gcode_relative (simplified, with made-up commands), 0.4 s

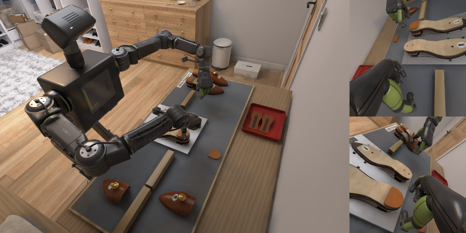R 493 79 95, 3 2 -100, 2 100 2, 32, tips 16 15 108, 15 79 109, 6 44 73, -10 40 64, -22 39 57. L 430 354 89, -14 1 -99, -57 82 9, 27, tips 16 -18 106, 16 -76 108, 6 -44 74, -9 -40 66, -22 -39 59. Base. Camera 757 -474 775, -37 62 -69, 88 47 -5

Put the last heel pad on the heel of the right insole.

T1 G91 G1 X84.7 Y-1.1 Z-1.8 A-1.0 B-3.6 C-6.6 S31.9
T1 M100 (ring) 0.1 -0.2 1.5
T1 M100 (little) -0.1 -0.1 2.1
T2 G91 G1 X0.4 Y0.1 Z-0.2 A0.0 B0.0 C0.0 S26.4
